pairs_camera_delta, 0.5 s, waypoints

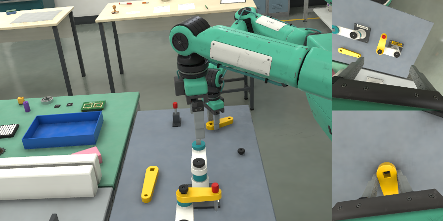R 196 56 1708, 10 88 46, -36 -40 84, 43. L 73 23 978, 10 88 47, 5 47 -88, 110. Base. Camera 888, -10 -88 -47

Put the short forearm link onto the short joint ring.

R: position x=-7 y=-23 z=-32 rotation rx=+0.4 ry=+2.0 rz=+1.2 grip=-10 | L: position x=+0 y=-1 z=+0 rotation rx=+0.0 ry=+0.0 rz=+0.1 | base forward=+0 left=+0 turn_left=+0.0
